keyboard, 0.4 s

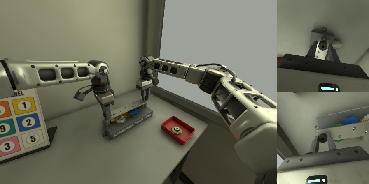R 44 293 483, 0 100 0, -76 1 -65, 26. L -149 292 335, -1 100 0, -62 0 78, 36. Base. Camera 413, 0 47 88, 100 0 0

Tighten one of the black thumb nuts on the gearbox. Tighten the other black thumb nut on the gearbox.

R> e43 x26 L> e43 x36
